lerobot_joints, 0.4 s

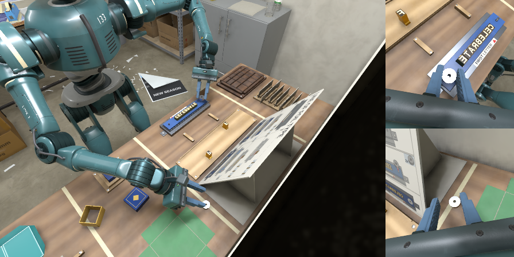R joints 53 13 -41 59 -127 50 -19, 698 -63 907, 59 50 -64, 64 -76 0, 38. L joints 71 89 -94 119 -72 36 -47, 389 289 909, 32 -56 -76, -87 -50 0, 24. Torso joints 413. Base. Camera 855 -267 1534, -44 47 -76, 73 69 0
{"right_j1.pos": 52.6, "right_j2.pos": 12.8, "right_j3.pos": -40.6, "right_j4.pos": 59.1, "right_j5.pos": -126.7, "right_j6.pos": 49.6, "right_j7.pos": -18.8, "right_grip.pos": 34, "left_j1.pos": 70.5, "left_j2.pos": 88.6, "left_j3.pos": -94.3, "left_j4.pos": 118.8, "left_j5.pos": -72.4, "left_j6.pos": 36.4, "left_j7.pos": -46.6, "left_grip.pos": 22, "t1.pos": 413.0, "forward.pos": 0.0, "left.pos": 0.0, "turn_left.pos": 0.0}

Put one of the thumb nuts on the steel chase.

{"right_j1.pos": 52.5, "right_j2.pos": 12.8, "right_j3.pos": -40.6, "right_j4.pos": 59.1, "right_j5.pos": -126.7, "right_j6.pos": 49.6, "right_j7.pos": -18.7, "right_grip.pos": 34, "left_j1.pos": 69.9, "left_j2.pos": 87.9, "left_j3.pos": -94.7, "left_j4.pos": 118.0, "left_j5.pos": -72.9, "left_j6.pos": 36.3, "left_j7.pos": -46.5, "left_grip.pos": 0, "t1.pos": 413.1, "forward.pos": -0.2, "left.pos": 0.0, "turn_left.pos": 0.0}
